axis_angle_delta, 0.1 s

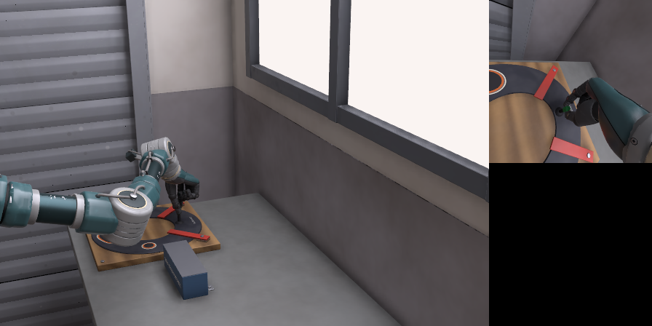R 629 173 66, 0 0 -100, 81 59 0, 0, tips 10 36 125, 23 55 126, 7 44 72, -10 41 65, -21 39 58. Base. Camera 66 -1438 783, 41 85 -33, 90 -44 -2

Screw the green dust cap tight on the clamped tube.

position: 0.0 0.0 0.0; thumb: 0.9 1.0 -0.4; index: -0.4 -1.1 -0.5; middle: 0.0 0.0 0.0; ring: 0.0 0.0 0.0; little: 0.0 0.1 0.0
base: 0.0 0.0 0.0
